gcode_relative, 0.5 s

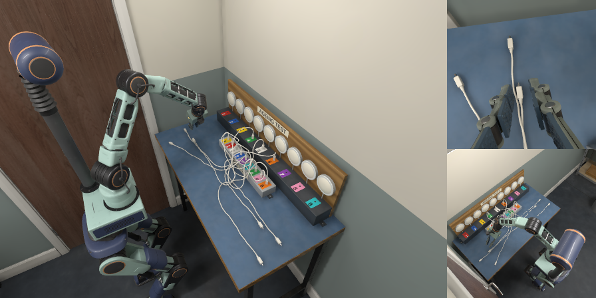R 503 320 128, 2 55 -84, 99 11 10, 24. Base. Camera 117 -855 1024, 32 67 -66, 89 -46 -4

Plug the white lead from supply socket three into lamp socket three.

G91 G1 X-16.8 Y61.7 Z-49.1 A15.2 B7.3 C-4.5 S24.1
